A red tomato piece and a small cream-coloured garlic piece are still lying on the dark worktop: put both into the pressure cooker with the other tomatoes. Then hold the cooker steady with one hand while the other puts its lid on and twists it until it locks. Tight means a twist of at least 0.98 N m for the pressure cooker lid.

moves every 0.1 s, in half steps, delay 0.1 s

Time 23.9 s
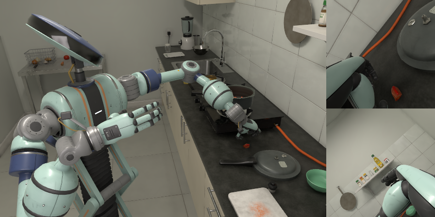C526 R481582422543504590586467460096t515488623i521606624m504606625r487607622e398658373 L599688541493595532403500478031t516485608i516422608m506456574r490460566e526608581

L495536505500496500500
L495540503500496500500
L495538505e520524463
L497532503500498500500e515524470
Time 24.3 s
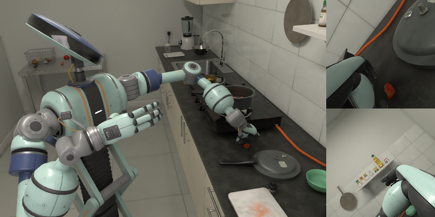C526 R481582422543504590586467460096t515488623i521606624m504606625r487607622e398658373 L599695541492595532403500475031t516485608i516422608m506456574r490460566e528610578

L497528503e515520470
L498520502e518510465
L496510501e515506470
hold
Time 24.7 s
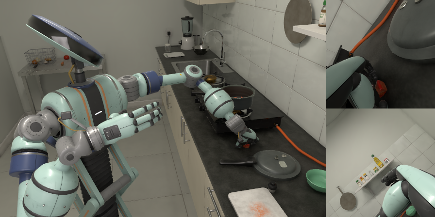C526 R481582422543504590586467460096t515488623i521606624m504606625r487607622e398658373 L599701542492595531404500474031t515485607i516422607m506456574r490460566e528613576

Lt501500500
hold
Lt501499499i500502500
L496504501t502496499i501505500
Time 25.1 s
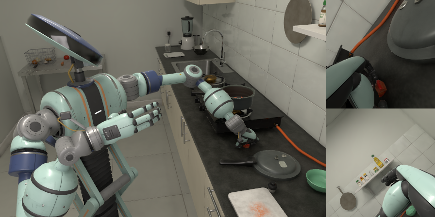C526 R481582422543504590586467460096t515488623i521606624m504606625r487607622e398658373 L599701542492595531404501474030t515484607i516421607m506456574r490460566e529613576

L498502502
Lt501495500
L496500501t500496500i500504501
Li500504501
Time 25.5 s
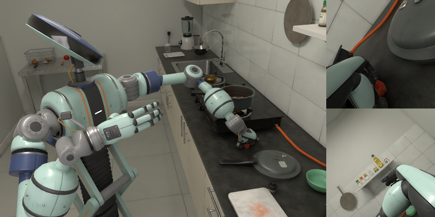C526 R481582422543504590586467460096t515488623i521606624m504606625r487607622e398658373 L599701542492595531404501474024t517480606i516425607m506456574r490460566e529613576

Li500504501
Lt500499500i500505500
hold
Lt501497500i501505500
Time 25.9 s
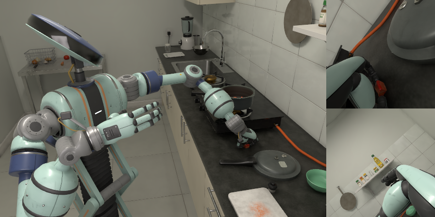C526 R481582422543504590586467460096t515488623i521606624m504606625r487607622e398658373 L599701542492595531404501474019t516477606i517430607m506456574r490460566e529613576

Lt501497500i501504501
Lt501497500i501504501
Lt500497500i500504501
Lt500497500i500504501
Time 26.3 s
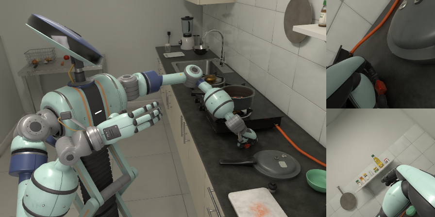C526 R481582422543504590586467460096t515488623i521606624m504606625r487607622e398658373 L599701542492595531404501474014t517474606i518434607m506456574r490460566e529613576

Lt500497500i500505500
L495500503t500500499i500501499m500500499
L495488503t500498498i500503498m500500497r500500497
L495472503
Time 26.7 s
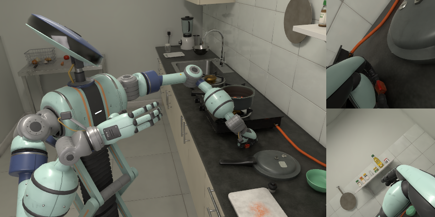C526 R481582422543504590586467460096t515488623i521606624m504606625r487607622e398658373 L599701542492595531403500474012t517473606i518436607m506456574r490460566e528613576

L495454503i500503500m500500497r500500497
L497440505500502500500t500499500i500502500m500500497r500500497
L496418509500506500500m500500497
L497400514498508500500r500499498
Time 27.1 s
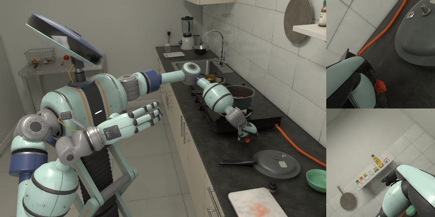C526 R481582422543504590586467460096t515488623i521606624m504606625r487607622e398658373 L599691542492595531403500475011t517472606i518436608m507456570r490459562e526611580

L497392516498508500500
L497390516500508500500
L497388516500508502500i500503498
L497390516500508502500t501498499i501505498m500500499
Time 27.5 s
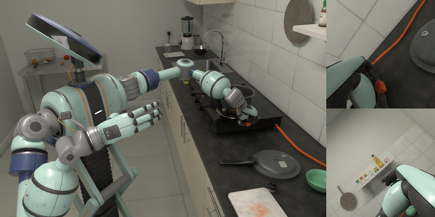C526 R481582422543504590586467460096t515488623i521606624m504606625r487607622e398658373 L598668545494595531402500481011t517472606i518436608m507456568r490459560e520607588

L497392522500510500500t501497499m500500498r500500499
L496396530500510500500t500498499i501504499
L494404546500510500500
L493416562500510500500i500503499
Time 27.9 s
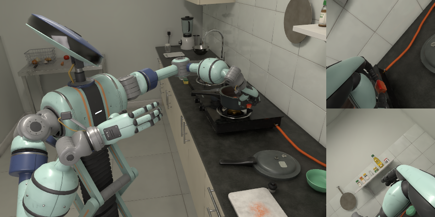C526 R481582422543504590586467460096t515488623i521606624m504606625r487607622e398658373 L598645550496595531401500488010t518471606i518436608m507456567r490459559e516606594

L493434580498510500500m500500501r500500501
L493452591498510500500
L493468599500510500500
L493482601500508500500e478518518
